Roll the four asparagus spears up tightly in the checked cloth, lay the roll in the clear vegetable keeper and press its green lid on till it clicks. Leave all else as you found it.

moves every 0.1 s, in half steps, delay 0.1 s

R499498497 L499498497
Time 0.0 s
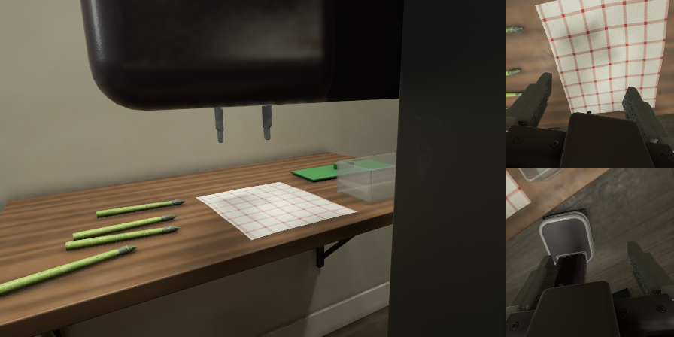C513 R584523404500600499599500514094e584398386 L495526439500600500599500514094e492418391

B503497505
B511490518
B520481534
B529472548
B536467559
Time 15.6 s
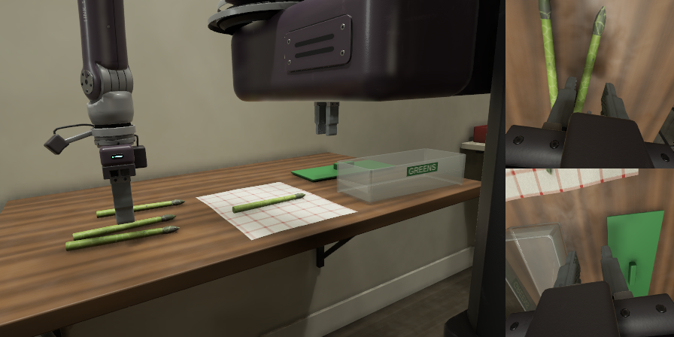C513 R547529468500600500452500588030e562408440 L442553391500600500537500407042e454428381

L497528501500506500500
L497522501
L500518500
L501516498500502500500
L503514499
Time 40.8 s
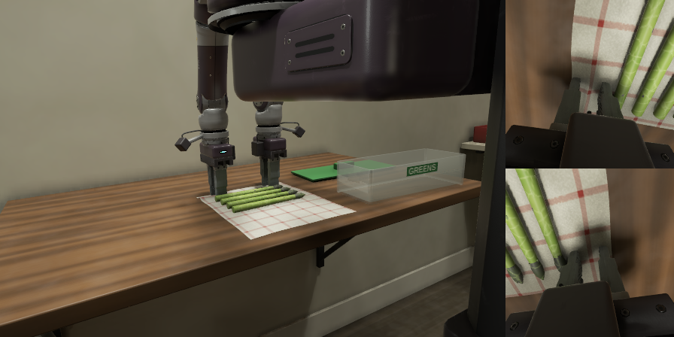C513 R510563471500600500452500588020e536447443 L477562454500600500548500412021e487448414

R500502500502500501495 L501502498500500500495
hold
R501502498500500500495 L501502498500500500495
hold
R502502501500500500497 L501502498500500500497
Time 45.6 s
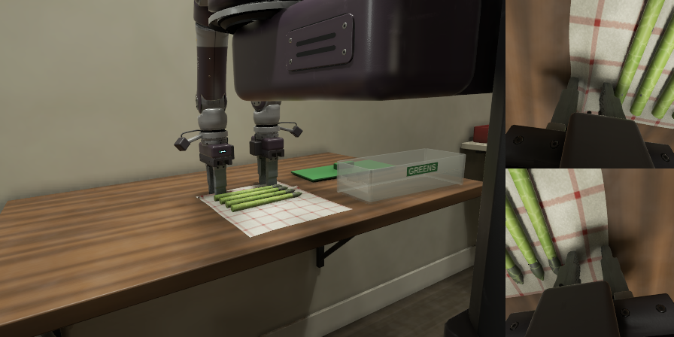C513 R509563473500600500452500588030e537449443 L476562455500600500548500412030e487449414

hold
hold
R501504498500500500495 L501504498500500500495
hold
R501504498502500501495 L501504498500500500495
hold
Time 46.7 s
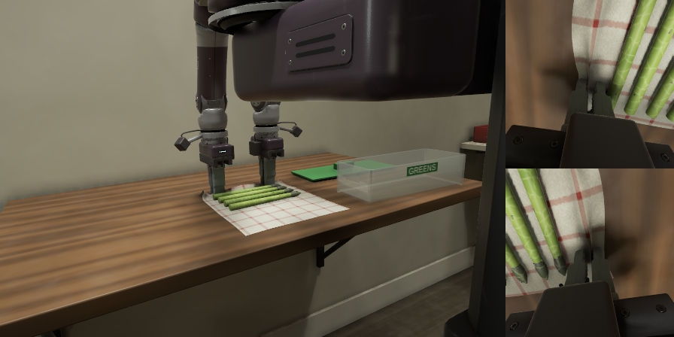C513 R509563473500600500452500587011e536449443 L476562455500600500548500412010e487449414

hold
R501504498500500500497 L501504498500500500497
hold
hold
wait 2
R503484493 L503484493500500500505
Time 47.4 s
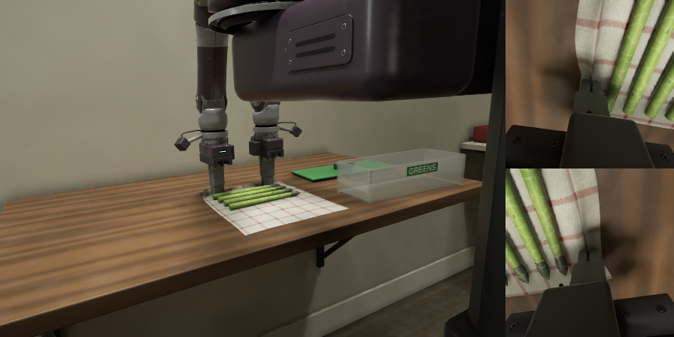C513 R508563473500600500451500587002e536449443 L476562455500600500548500412002e487449414

R506462487 L508462488
R511450476 L514450480
R516450465 L521452468
R522460457 L526460459
R526472453 L527472451
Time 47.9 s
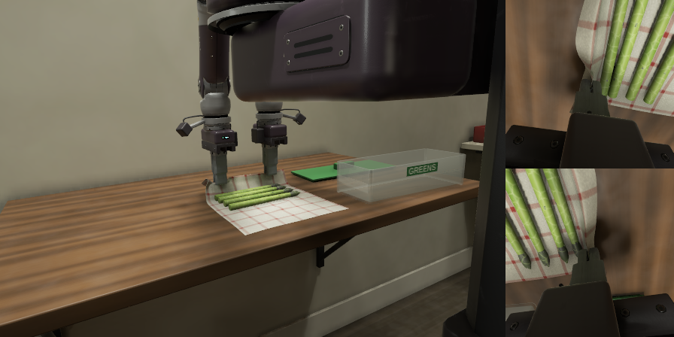C513 R512552466500600500452500587002e538435440 L480551448500600501548501412002e489435411

R529484447 L529484447
R530494445 L529492447
R530498445 L530498445
R530500445 L530500444
R530504445 L530504445
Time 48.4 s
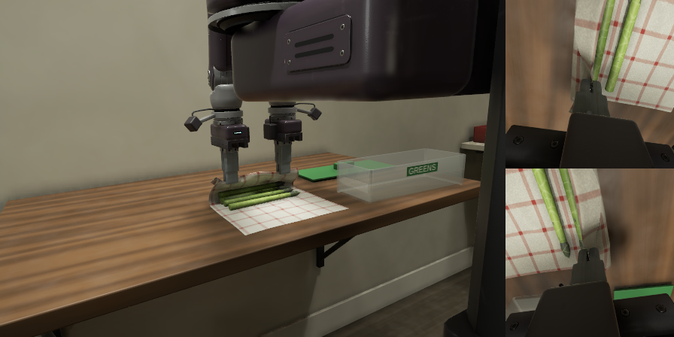C513 R520550452500600500452500587002e538427435 L488549434500600500548500412002e493428407

R530510445 L530508445
R528518449 L529518447
R526522453 L526524453
R523524460 L522524462
R516522470 L515520472
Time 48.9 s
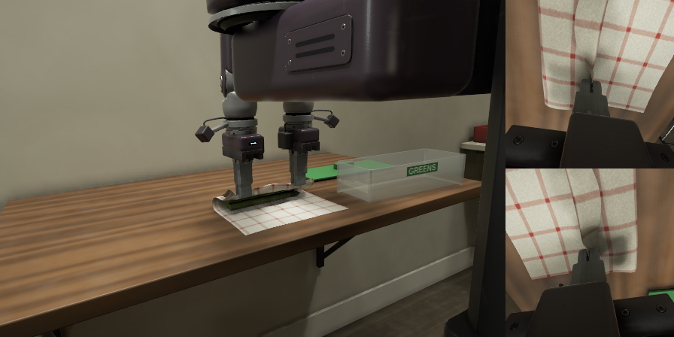C513 R527555439500600500452500588002e536429431 L495555421500600500548500412002e497429406

R508512484 L508512482
hold
R501498498
hold
R501498498502500501528 L501498498500500500528
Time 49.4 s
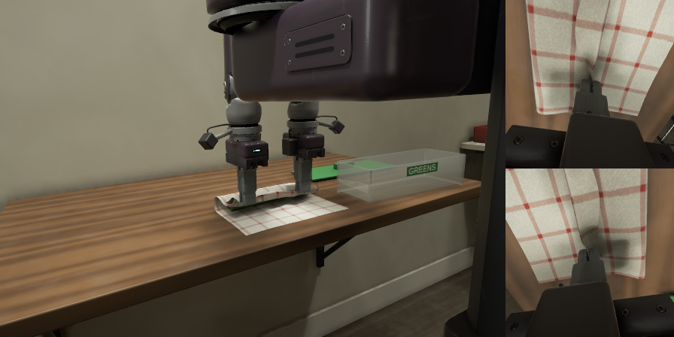C513 R528557437500600500451500587002e536430431 L496556419500600500548500412002e498430406

hold
hold
hold
R503498497 L503496499
R510486487 L506484487
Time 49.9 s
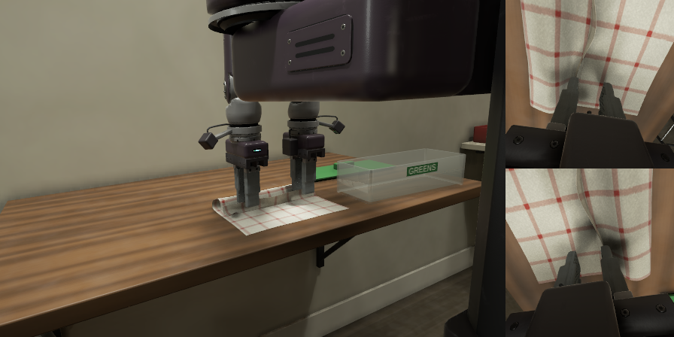C513 R528557437500600500451500587030e536430430 L496556419500600500548500412030e498430406

R517474473500500500500 L513474473
R527474451 L524474452
R537482433 L535482434
R537496433 L535496434
R531508446 L530510445
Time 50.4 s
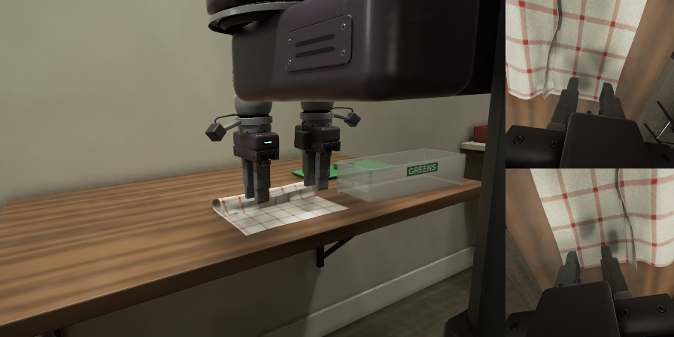C513 R536552424500600501451499587030e536425423 L503551406500600500548500412030e503425402

R519520469e496508489 L516520470e512520521
R506524487 L505524489
R501516498 L503516499
L501504498
R502498496
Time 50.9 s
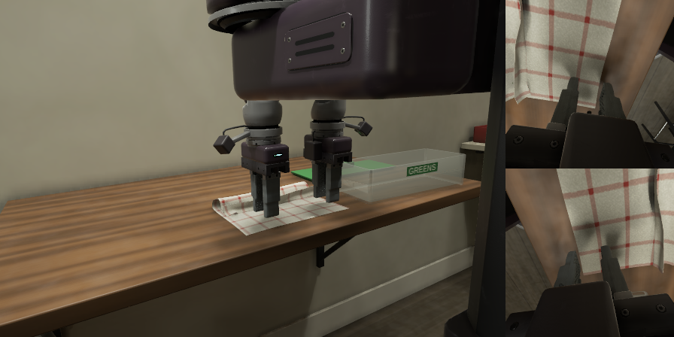C513 R538557420500600500452500587030e535429422 L505556402500600500548500412030e505429406

Re479504517
hold
R500500500
hold
hold
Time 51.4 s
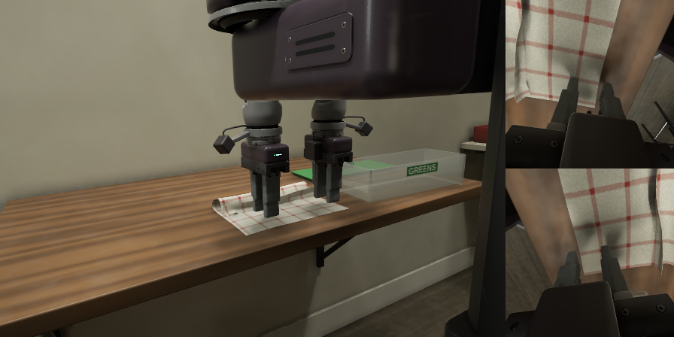C513 R538557420500600500451500587030e534429422 L505556402500600500548500412030e505429406

hold
R500498500
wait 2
R501500498
hold
R500504500 L500504500
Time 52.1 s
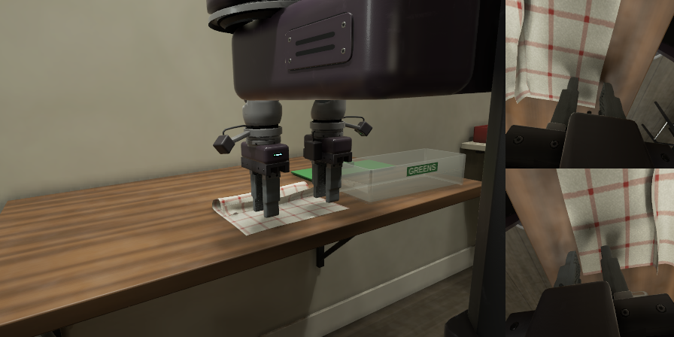C513 R538557420500600500451500587030e534429422 L505556402500600500548500412030e505429406

R498510504 L498512504
R498516504 L497518505
R499522502 L498520504
R500520500 L500520500
R501516498 L502516496
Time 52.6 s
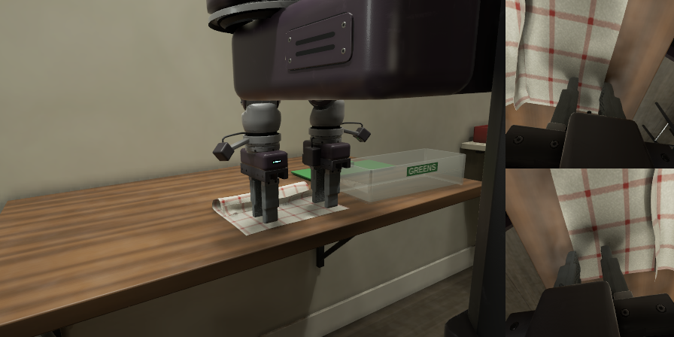C513 R537561421500600500451500587030e533434424 L504560403500600500548500412030e504434407

R502510496 L501510498
R502506496 L501506498
L501504498
hold
hold
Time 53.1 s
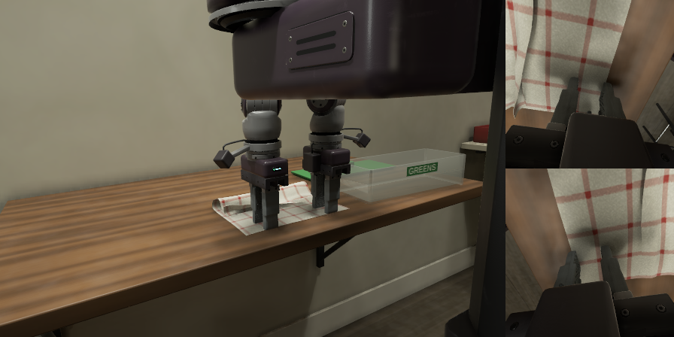C513 R537563421500600500451500587030e533435424 L504562403500600500548500412030e504435408

hold
R500504500
R500504500500500500495 L500504500500500500495
hold
R500504500502502501495 L501502498500500500495
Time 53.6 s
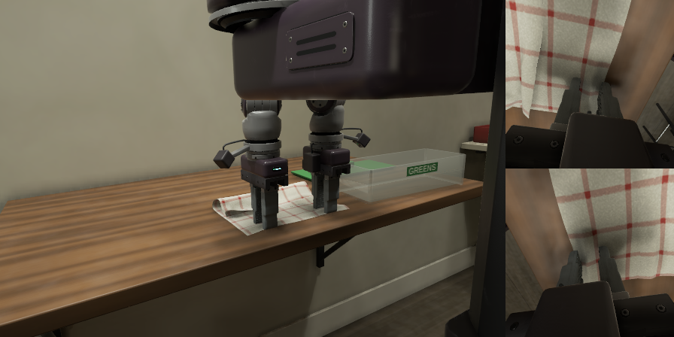C513 R537563421500600500451501587025e533435424 L504562403500600500548500412025e504435408

hold
R500502500499500502495 L500504500500500500495
hold
R500504500502500501495 L501502498500500500495
hold
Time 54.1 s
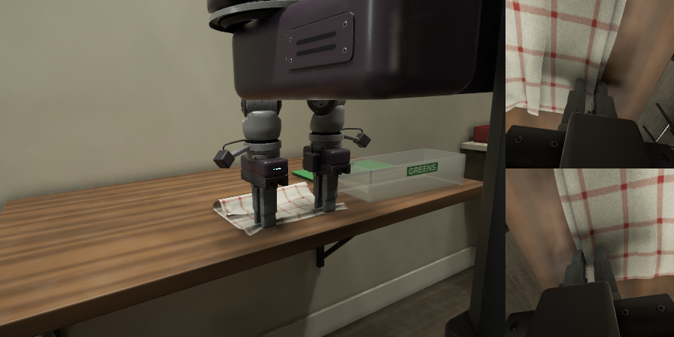C513 R537563421500600500452500588011e533435424 L504562403500600500548500412011e504435408

R500502500500500500497 L501504498500500500497
hold
R501504498500500500497 L501502498500500500497
hold
hold
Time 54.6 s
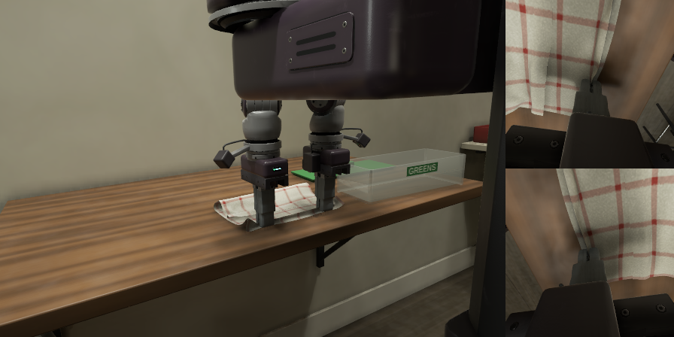C513 R537563421500600500452500588002e533435424 L504562403500600500548500412002e504435408

hold
hold
R503504499500500500505
hold
hold
hold
L500504500
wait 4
R500500500 L500500500
R498480504 L498480504
R493458510 L498456510
R487440518 L493438519
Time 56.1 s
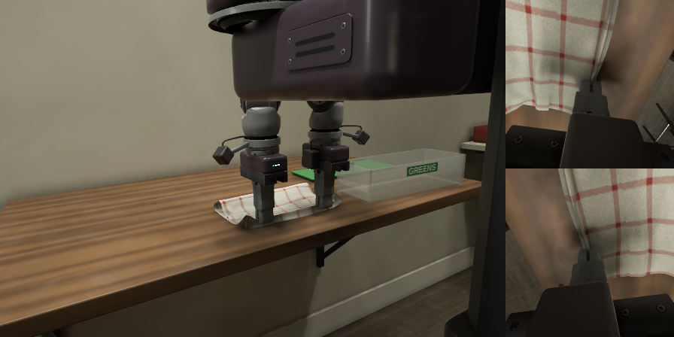C513 R536558422500600500452500588002e534431424 L504558405500600500548500412002e504431406

R482436529 L487432527
R475444544 L477440540
R470458555 L471454553
R466474564 L466472564
R465490567 L463488567
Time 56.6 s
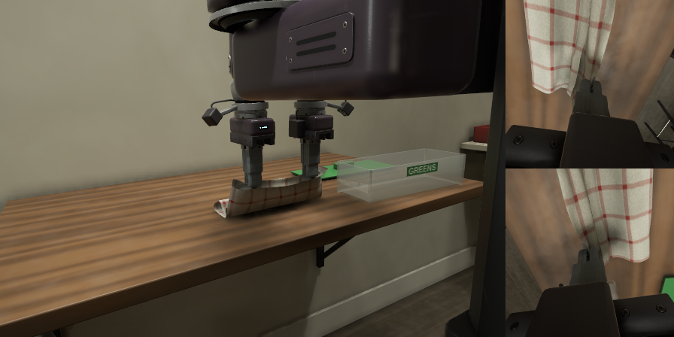C513 R529546435500600500452500588002e540419427 L497544417500600500548500412002e499418403

R464502569 L463502567
R465512567 L463510567
R467522562 L464520563
R469530558 L466530559
R472528551 L471530553
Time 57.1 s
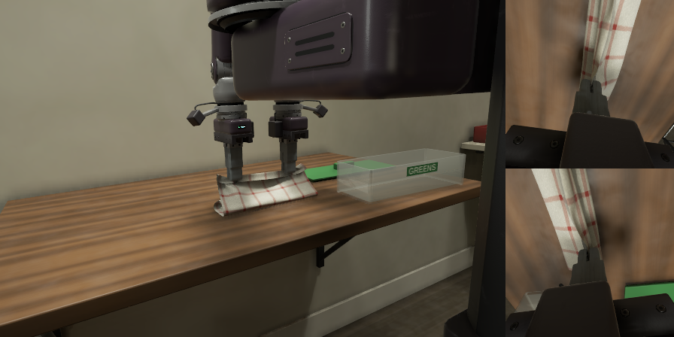C513 R519550453500600499452501588002e539428435 L487548435500600499548499412002e493427408

R475522544 L475524544
R480516539 L481518537
R481512536 L481512536
R482510534 L481510536
R482510534 L480510535
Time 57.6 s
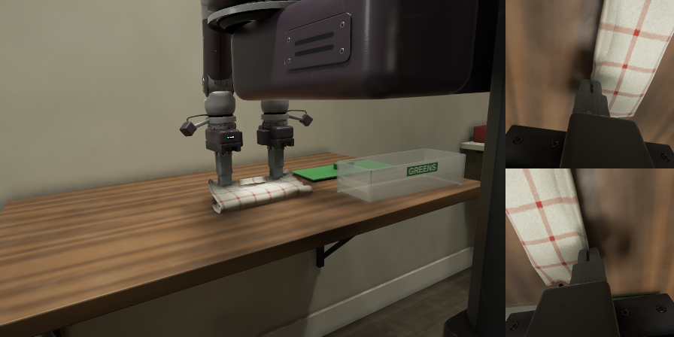C513 R513555464500600499452501588002e538437439 L481553447500600500548500412002e489436412

R483510532 L481510531
R486508526 L486508526
R491502516 L493504515
L499500502
hold
